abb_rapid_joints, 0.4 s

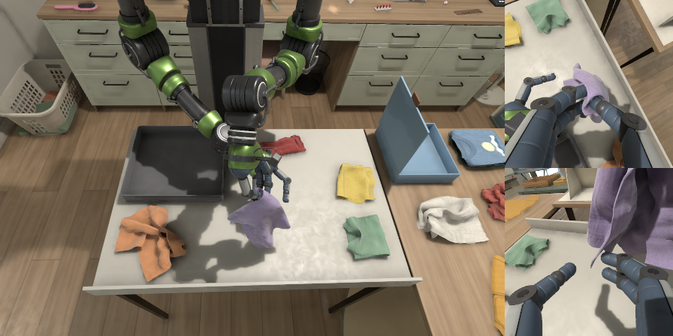R joints -45 -7 79 85 -21 20, 453 145 126, 80 37 -47, 38 -92 -8, 32, tips 0 -25 145, 12 24 146, -12 24 147. L joints -29 -3 117 -18 -68 168, 501 86 267, 26 33 -91, 84 -54 5, 0, tips 0 5 147, 12 -7 148, -12 -7 148. Torso joints 801. Base. Camera 828 35 868, -55 5 -83, 4 100 3
T_ROB_R: MoveAbsJ [-44.7,-6.6,79.1,85.1,-21.4,20.4], vmax, fine, tool0;
T_ROB_R: g_MoveTo 32.0;
T_ROB_R: Set_thumb [0.0,-25.2,145.4];
T_ROB_R: Set_index [11.5,23.8,146.4];
T_ROB_R: Set_middle [-11.5,24.0,146.5];
T_ROB_L: MoveAbsJ [-29.5,-3.2,116.6,-17.6,-68.2,167.7], vmax, fine, tool0;
T_ROB_L: g_MoveTo 0.0;
T_ROB_L: Set_thumb [0.0,5.0,146.6];
T_ROB_L: Set_index [11.5,-7.0,147.6];
T_ROB_L: Set_middle [-11.5,-6.9,147.6];
Set_torso [800.5];
Set_base [0.0,0.0,0.0];

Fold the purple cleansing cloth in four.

T_ROB_R: MoveAbsJ [-41.9,-4.2,76.6,84.8,-24.1,19.8], vmax, fine, tool0;
T_ROB_R: g_MoveTo 32.2;
T_ROB_R: Set_thumb [0.0,-25.0,145.4];
T_ROB_R: Set_index [11.5,24.4,146.3];
T_ROB_R: Set_middle [-11.5,24.5,146.5];
T_ROB_L: Set_thumb [0.0,-14.0,136.4];
T_ROB_L: Set_index [11.5,8.5,140.2];
T_ROB_L: Set_middle [-11.5,7.7,140.9];
Set_base [0.0,-0.2,0.0];
